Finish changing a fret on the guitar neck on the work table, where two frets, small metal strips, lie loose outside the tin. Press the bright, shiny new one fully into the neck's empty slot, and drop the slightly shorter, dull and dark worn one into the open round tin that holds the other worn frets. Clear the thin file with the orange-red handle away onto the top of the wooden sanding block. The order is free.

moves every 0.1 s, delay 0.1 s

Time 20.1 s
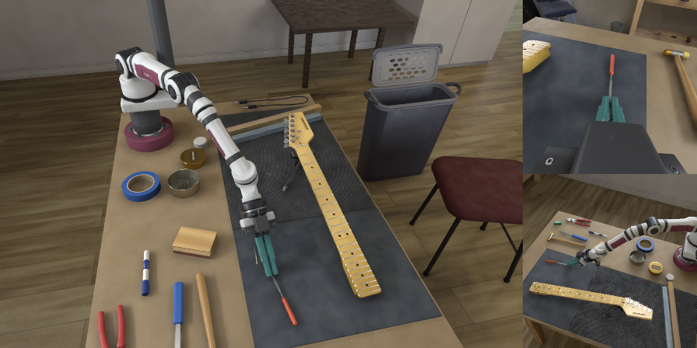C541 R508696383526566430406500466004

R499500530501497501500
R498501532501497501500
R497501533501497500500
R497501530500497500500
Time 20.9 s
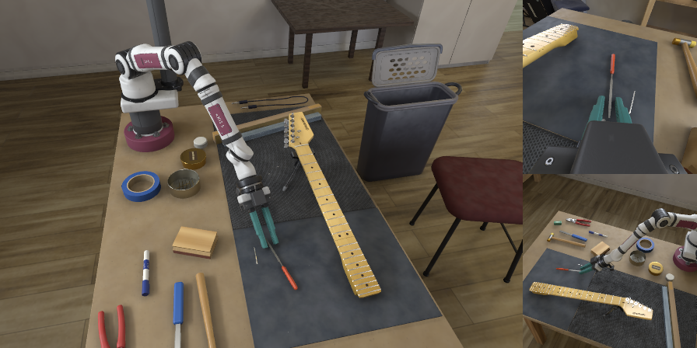C541 R507696405531567432409500458028

R500500501
hold
hold
hold
R501500495
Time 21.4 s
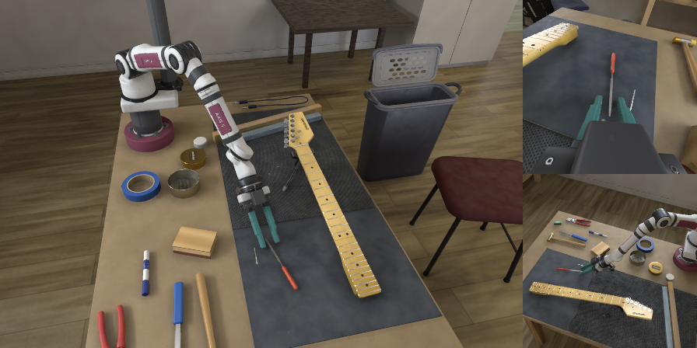C541 R507696405531567432409500458028

R503499491501500501500
R506499485
R508498482502500501500
R508498480
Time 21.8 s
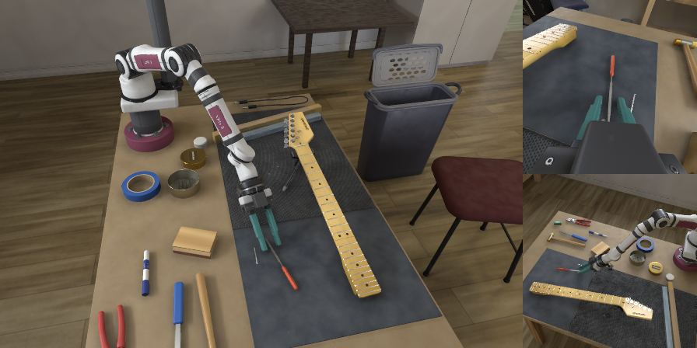C541 R509696401530568433409499459028

R509498481501500500500
R509498482501501501500
R508499482
R508501482502500501500
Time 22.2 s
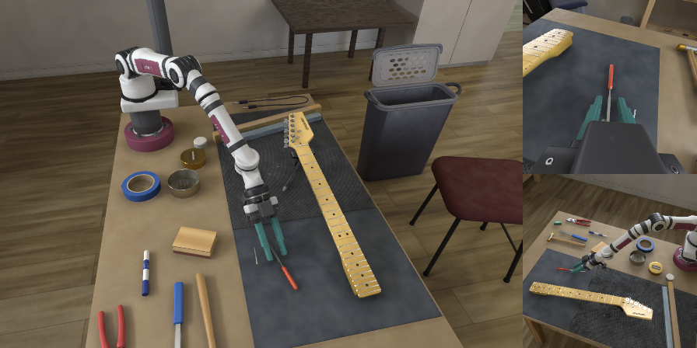C541 R512695393528570434409499459028

R508502482
R507502484501500500500
R506502487501500500500
R505502492
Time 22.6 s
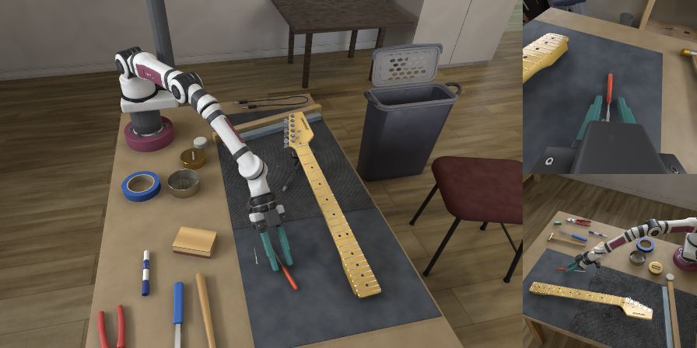C541 R515695387528571436409499460028

R504502496500499500500
hold
hold
hold
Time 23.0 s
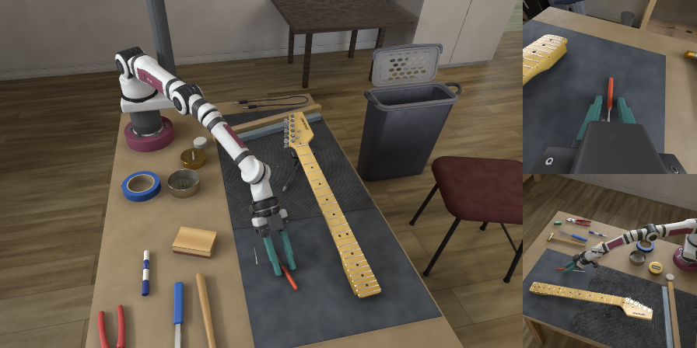C541 R516696385528572437409500459028

R500500500500500499480
hold
hold
hold
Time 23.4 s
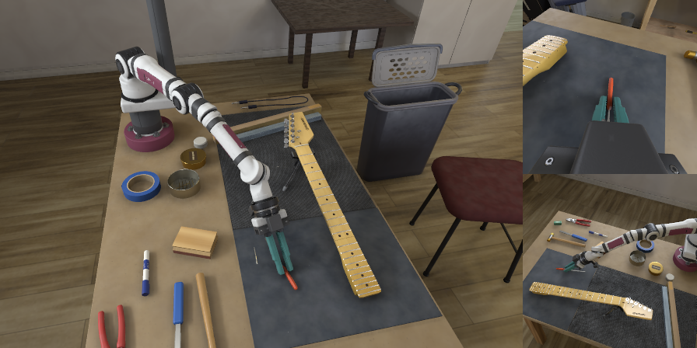C541 R516696385529572437409500459010

R500499500500500500497
hold
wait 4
R500494499
R500485499
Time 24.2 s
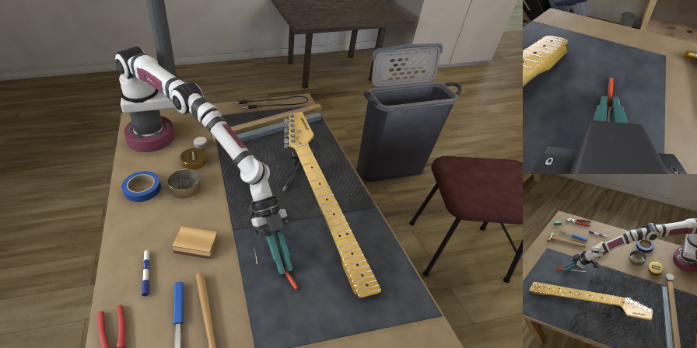C541 R516696385529572437409500459009

R500473500
R498464501501501501500
R492464503503505501500
R484471505505510501500
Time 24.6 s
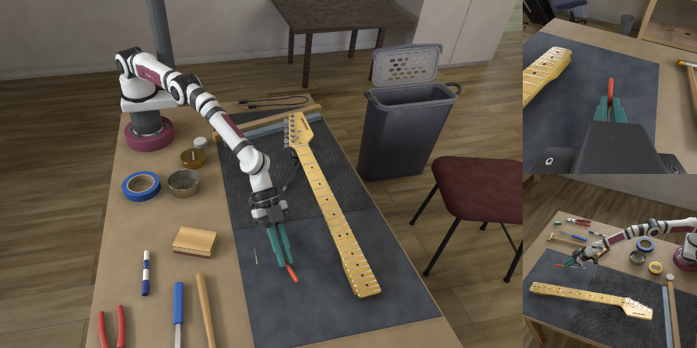C541 R516684385528572437408500460009

R471483510508517502500
R461493513510523502500
R455498515509528502500
R453500516508530503500
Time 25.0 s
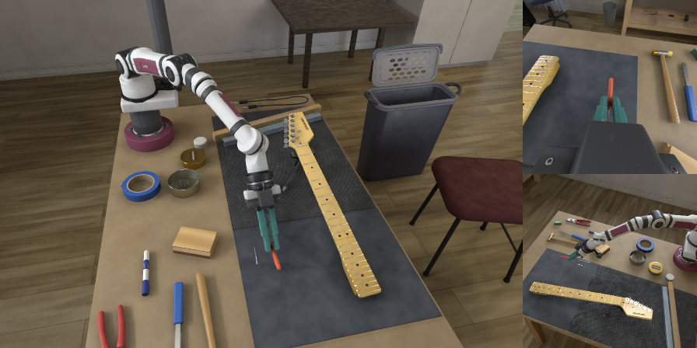C541 R506678388514578440402502480009

R453500516505531504500
R454500516503531504500
R454499516501532504500
R454499516499532504500
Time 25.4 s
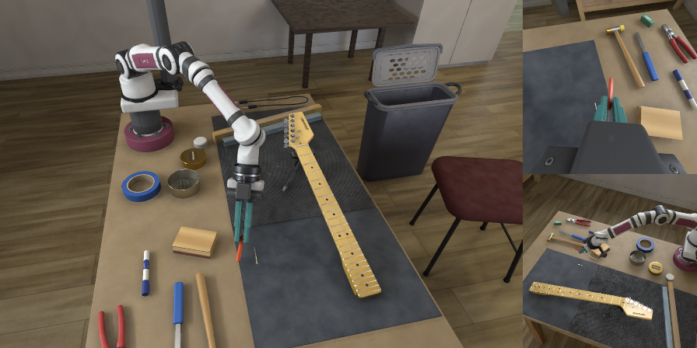C541 R485677395484583446404499527009

R455499516496531505500
R456499516495531505500
R458499515493530506500
R462502514492527506500
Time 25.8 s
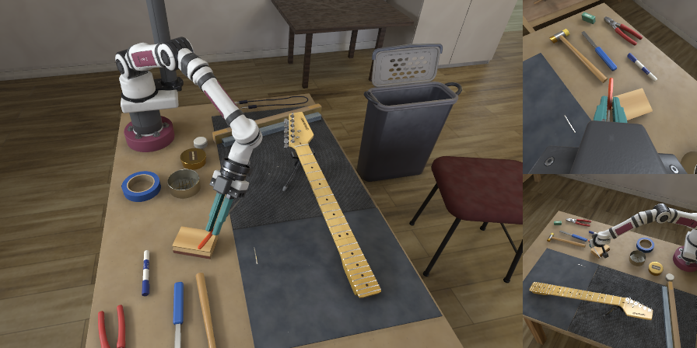C541 R469677401461579453421497561009

R471510511493520505500
R481518507495514503500
R490524503
R496526501499503501500
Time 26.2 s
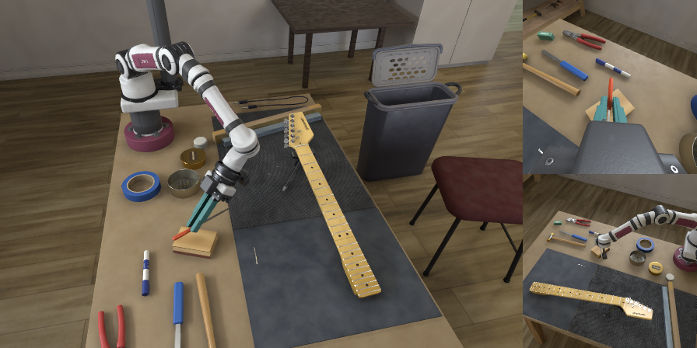C541 R457680406444573460442500581009

R499521501
R500514501500500500511
R501507500
R500503500
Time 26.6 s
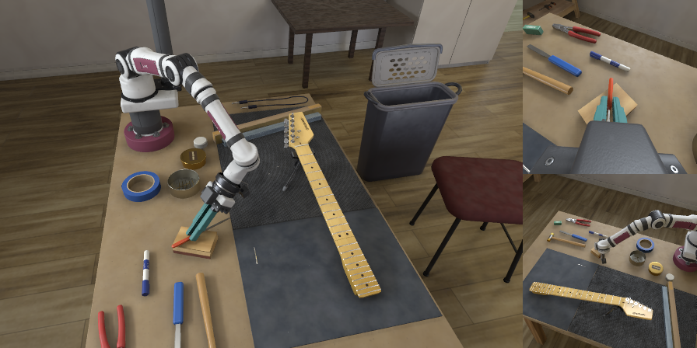C541 R456689406442572461444500583009

R500501500
hold
hold
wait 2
R500497500
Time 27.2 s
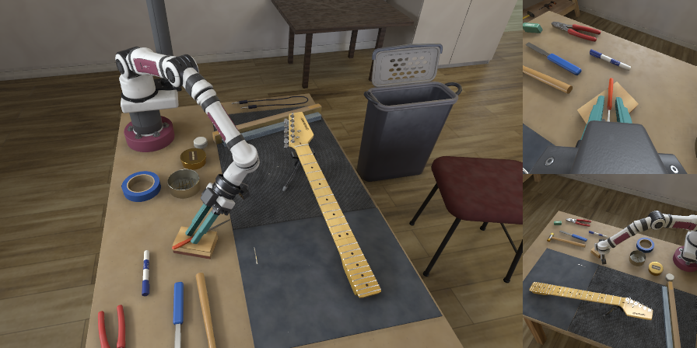C541 R456689406443572461444500583020

R500492500
R501480500
R504470501501498500540
R515464505503494500540
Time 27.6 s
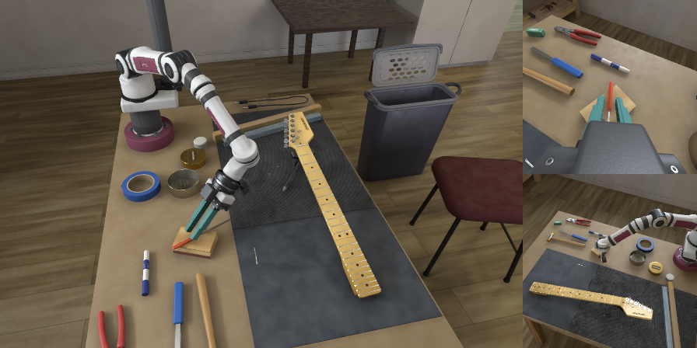C541 R456684406443572461444500583020

R529466511505488500540
R546475518508481500540
R560486523509476500529
R568492526509473499500
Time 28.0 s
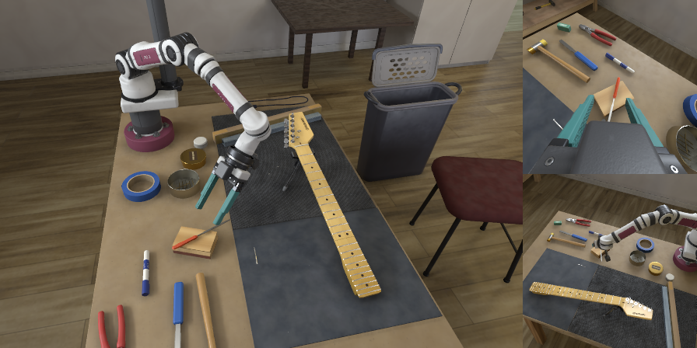C541 R471672411452576456428494569066

R570494528509471498500
R572493528507470497500
R572493528506471497500
R573494528505471496500
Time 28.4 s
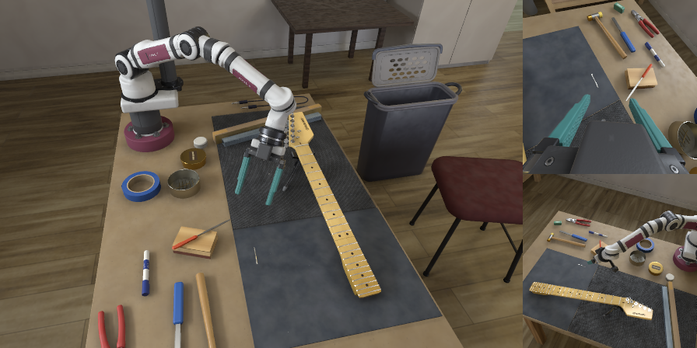C541 R500669422473582449406490533074

R572494528503471495500
R572494527501471494500
R569495526500472494500
R557501522499478494500
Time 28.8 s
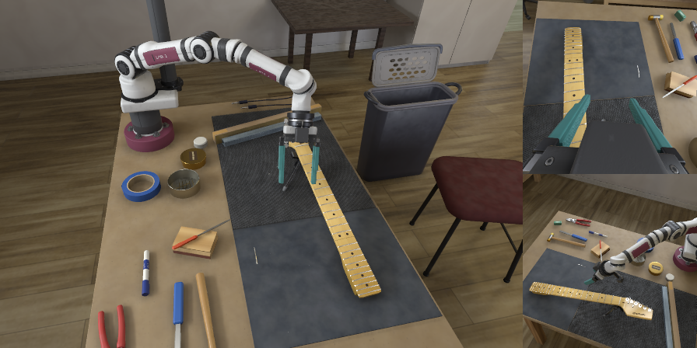C541 R529666434499585447400495494074

R542508516499484495500
R524512508499491496500
R510512503
R503508500
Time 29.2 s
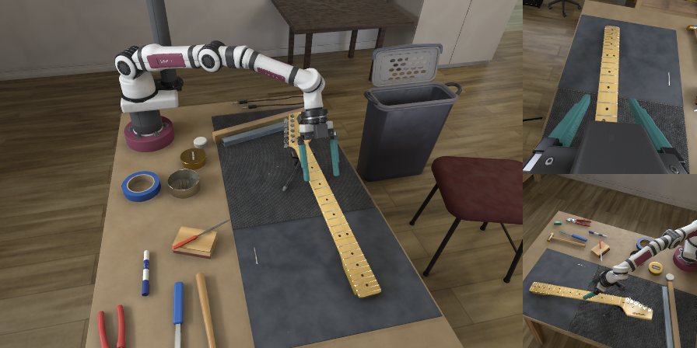C541 R543669439513583447403499475074

hold
hold
hold
R500504500
R500509500
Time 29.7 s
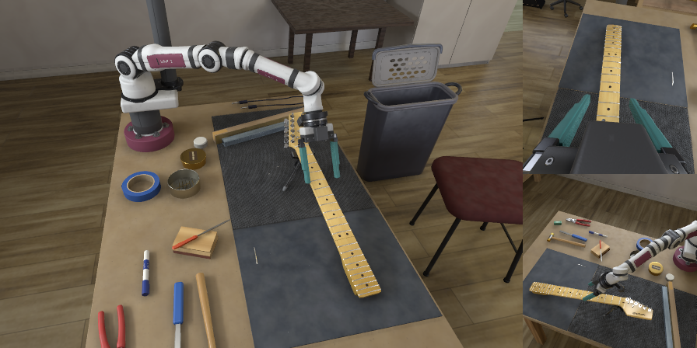C541 R544670439514583447403500475074

R500516500500499501500
R500521500
R500521500
R501518500
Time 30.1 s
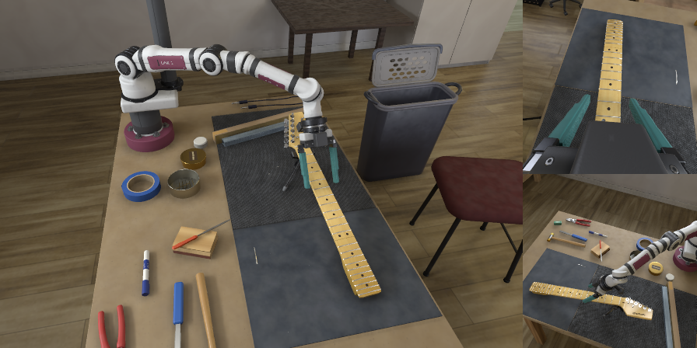C541 R544676439514583447403499474074

R500512500
R500507500
hold
hold
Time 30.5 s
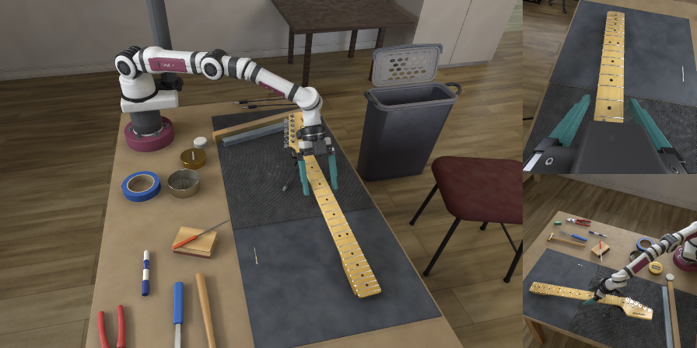C541 R544682439514583447403499474074

R500500500500500500460
R500500500500500500460
R500500500500500500460
R500500500500500500460
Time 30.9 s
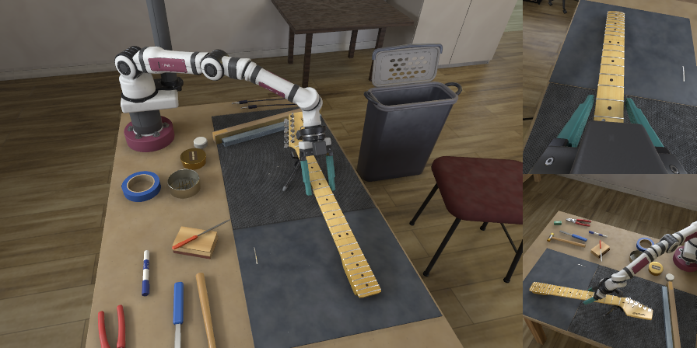C541 R544682439514583447403499474052

R500500500500500500460
R500500500500500500490
R500500500500500500490
R500500500500500500490
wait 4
R500498499499500499500
R500496499497501499500
R499493499495501499500
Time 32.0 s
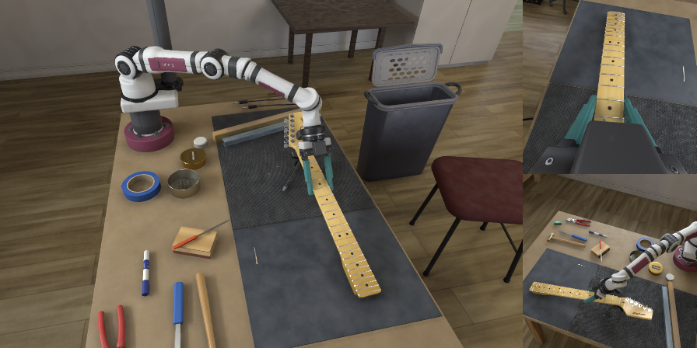C541 R543681439514583445403499475047

R499491499494501498500
R495491498495504498500
R491493498496508499500
R486495498498511500500
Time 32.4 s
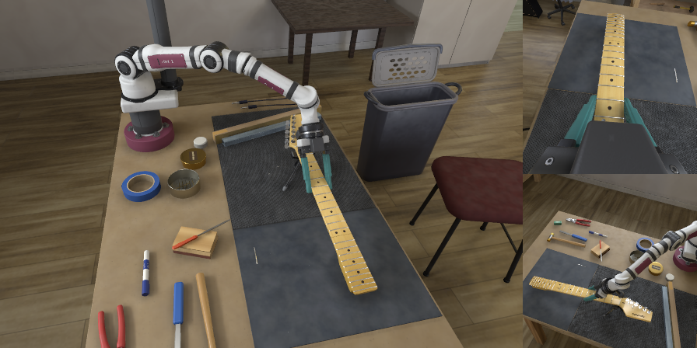C541 R542679438512578439402500479048

R483497498499513500500
R482498498500514500500
R481497500500515500500
R481497501500515500500
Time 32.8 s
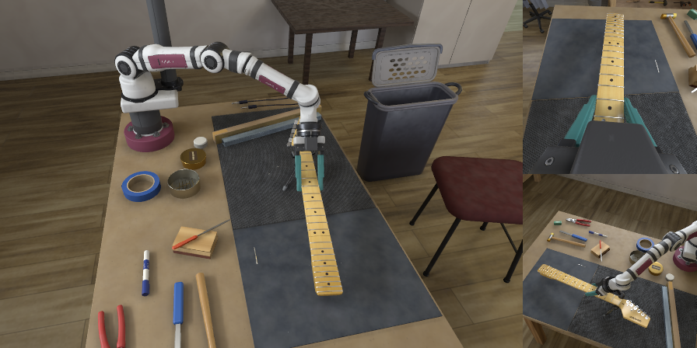C541 R534678438498578437400499502048

R481498501500514500500
R483500502500513500500
R485501502501511499500
R490503502502508499500
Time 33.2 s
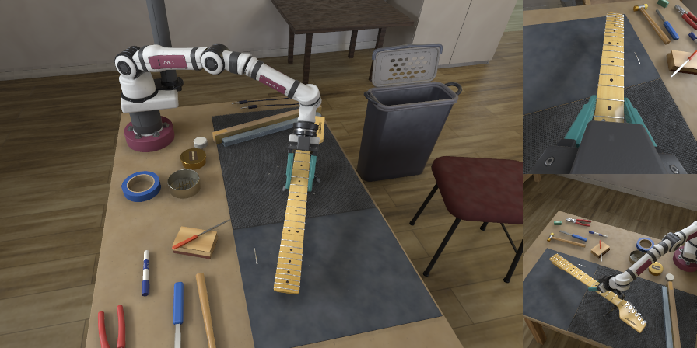C541 R527678439487578439402499520048

R495504502504504499500
R498505501504501499500
R500505501504500499500
hold
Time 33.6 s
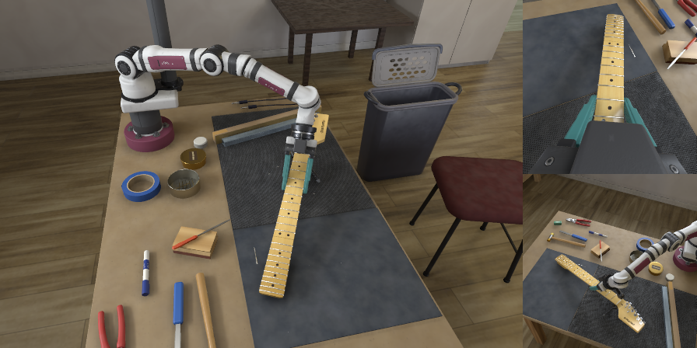C541 R525681439485582444403500525048

R500503500502500500526
hold
hold
hold
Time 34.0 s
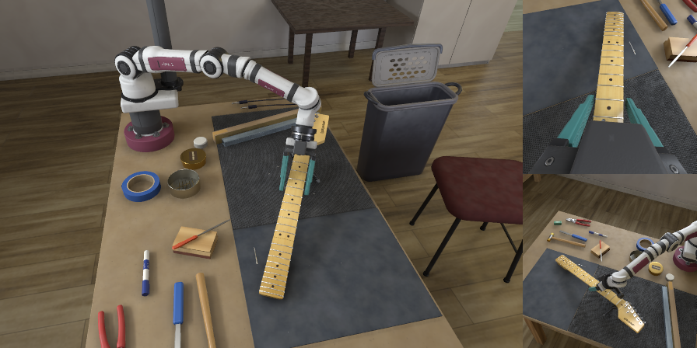C541 R525681439485583447403499526073

hold
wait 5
R500494500
R500487499
R497478496499499500500
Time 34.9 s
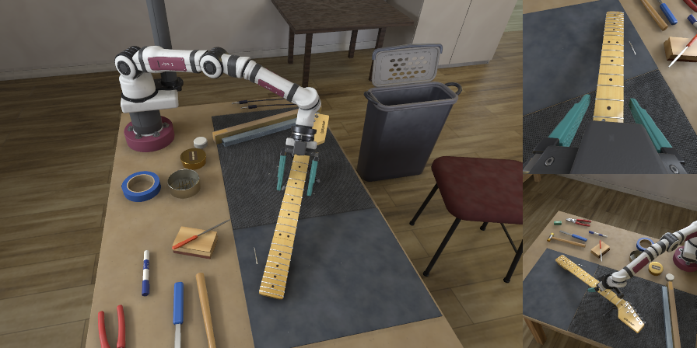C541 R525681439485583447403499526074

R493473490497498502460
R485477477494494504460
R477485463491490506460
R470494452490487505460
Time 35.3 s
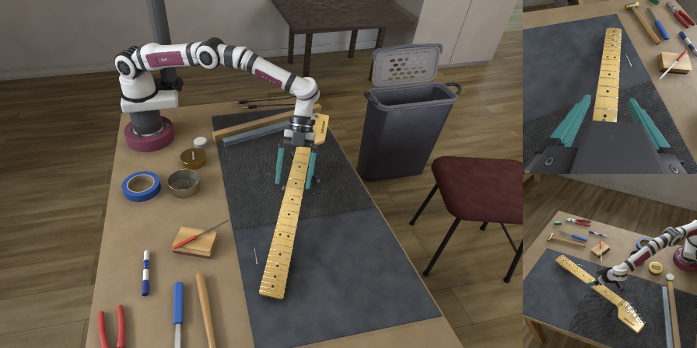C541 R520671432486580441402497520056

R466501447491485504465
R465505447493484501500
R465508449495484498500
R470515458498487496500
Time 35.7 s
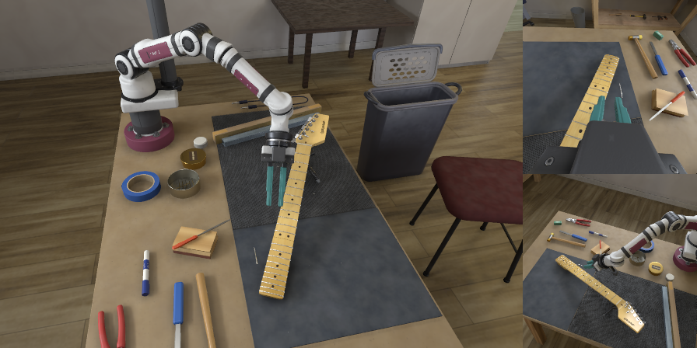C541 R508671414495572431400494502014

R476523467499490496500
R485532480500494497500
R492537490500497498500
R497532497
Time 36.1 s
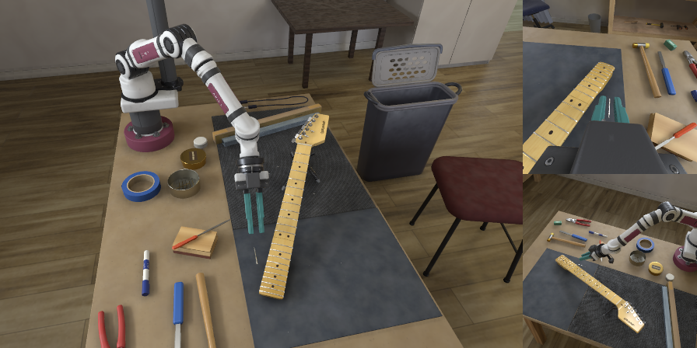C541 R498680400509571430401499487014

R499522499
R500511500
hold
hold
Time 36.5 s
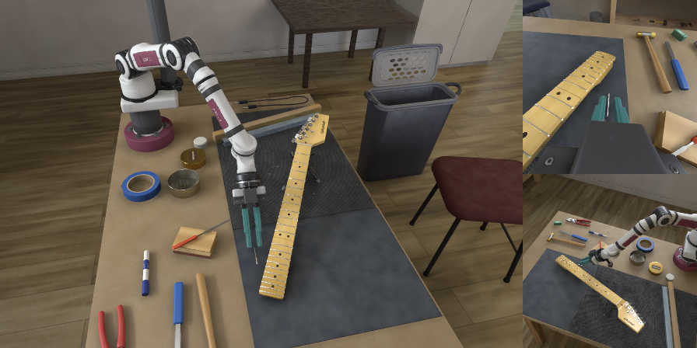C541 R497690399510571430401500486014

R500500500
R500501500
R500504500
R500507500
R501511500
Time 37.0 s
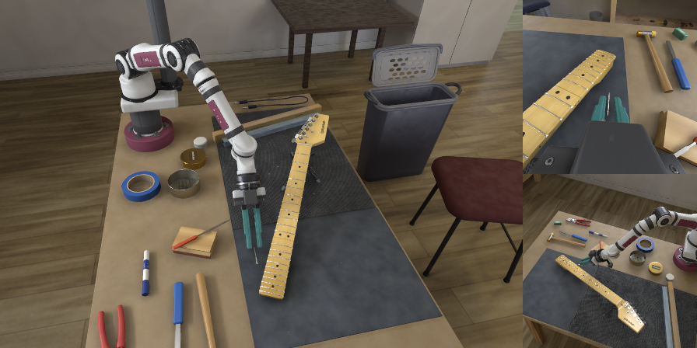C541 R497691399510570430401500486014

R501514501
R500512501
R500508500
R500504500
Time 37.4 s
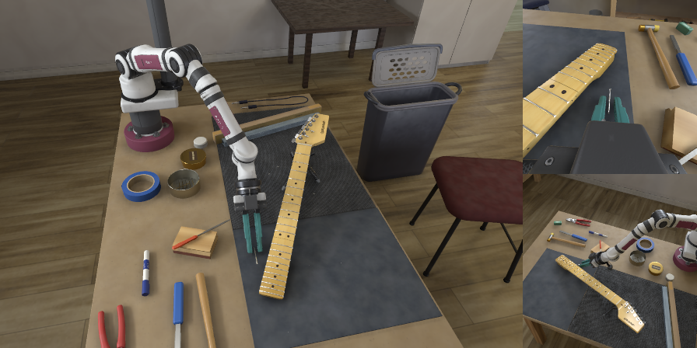C541 R497696399510570430401500486014

hold
hold
R500501500501500500495
R500500500
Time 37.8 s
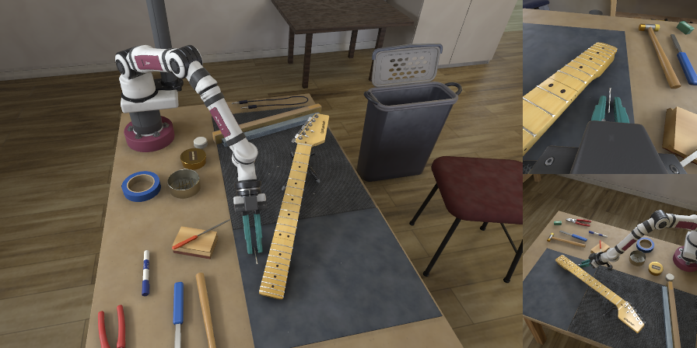C541 R497696399510571430401500486014

hold
hold
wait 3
R500500499500500500497
hold
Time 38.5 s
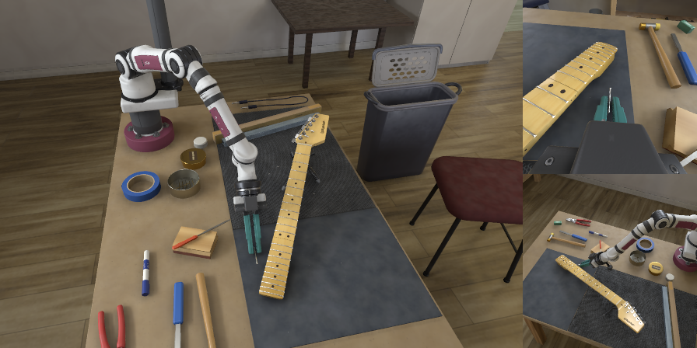C541 R497696399510571430401500486009

R500500500
hold
hold
hold
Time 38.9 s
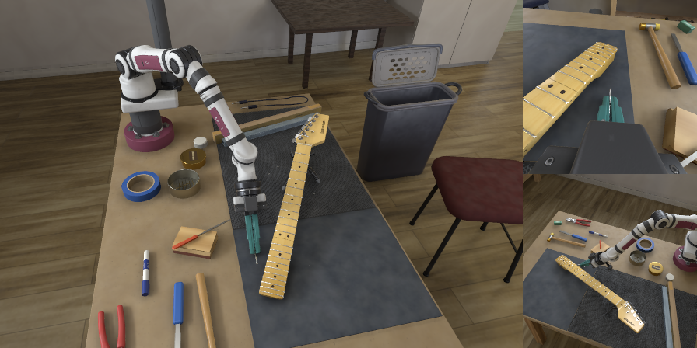C541 R497696399510571430401500486002

R500497500
R500493500
R500483500
R500473499
R500463499
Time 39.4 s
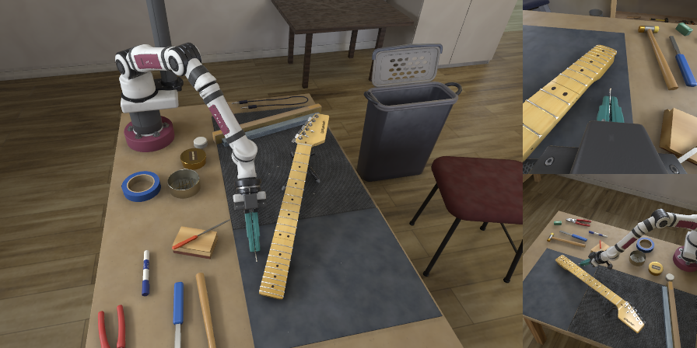C541 R497693399510571430401500486002

R500459500500500501500
R501465499501498504500
R503476499504496507500
R504488499506494508500
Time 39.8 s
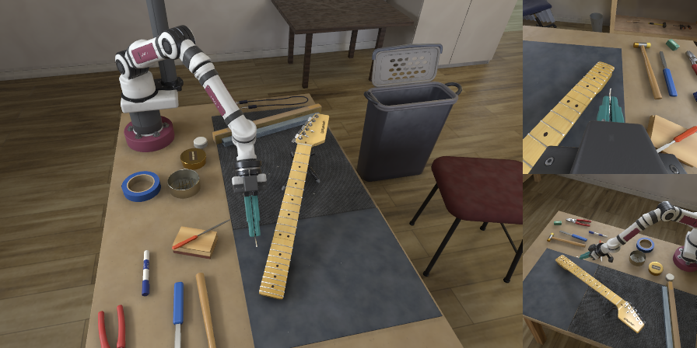C541 R498678399509571431401498485002

R506497500508492509500
R506502500509489508500
R507503501511487506500
R508502502511485504500
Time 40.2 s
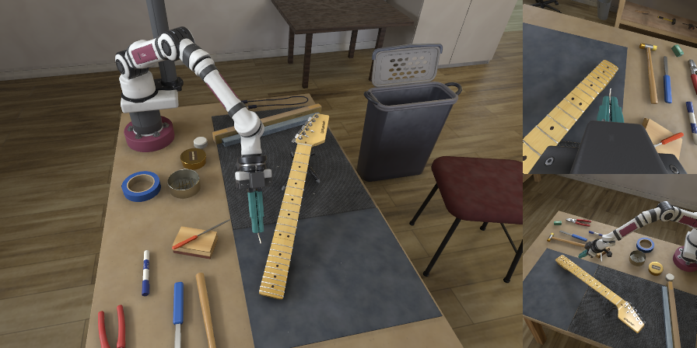C541 R500675399508580440404489473002

R509502502511483502500
R510502501511482499500
R510502502510480497500
R511501502509478494500
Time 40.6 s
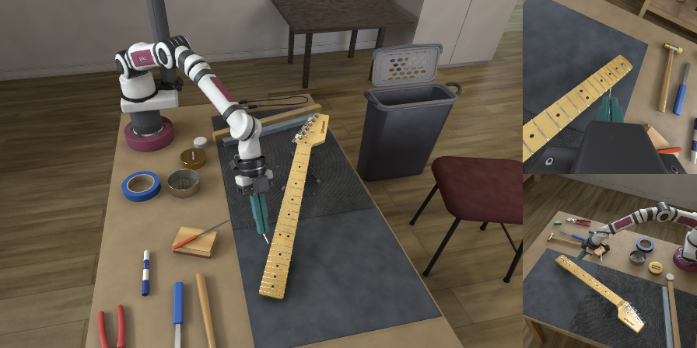C541 R503676399517588456413492451002

R511501502508477492500
R511500501506476489500
R511499501504476487500
R512498501501476485500
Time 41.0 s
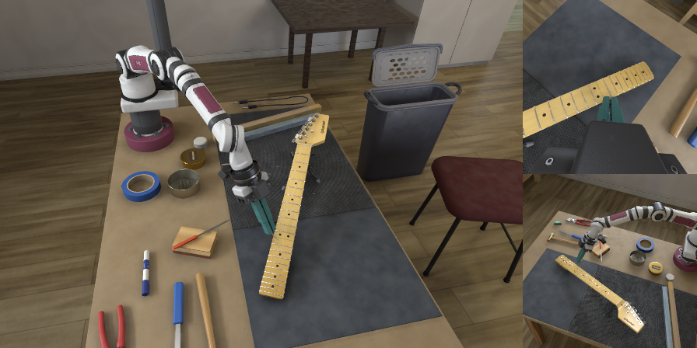C541 R508676400537589475433507426002

R512498501499477483500
R510499500497480482500
R508502500496483483500
R506507500496489488500
